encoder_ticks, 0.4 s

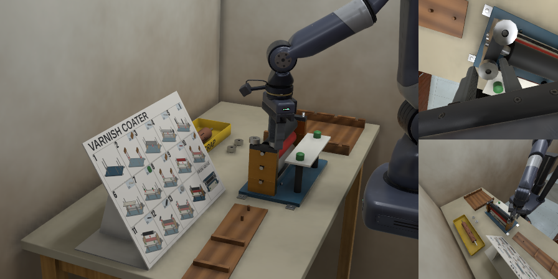R joints -23 20 100 0 59 165, 405 148 160, 1 0 -100, 61 -79 0, 37. Torso joints 475. Base. Camera 14 1480 705, 37 -85 -37, -92 -40 2
1785,2278,3187,2050,2721,3930,37,475,0,0,2048

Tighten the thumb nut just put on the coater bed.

1787,2279,3187,2050,2721,3786,40,475,0,0,2048
